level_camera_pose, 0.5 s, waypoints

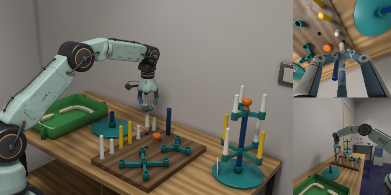R 14 663 1494, 0 100 1, 17 -1 98, 9, tips 0 -11 145, 11 6 145, -12 6 146. Base. Camera 821, 1 38 93, 100 -2 0
R504666623500600501517499598009t500500500i500500500m500500500 B500500500

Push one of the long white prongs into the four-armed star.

R511656597499600501517499598020t500523485i470483476m530483476
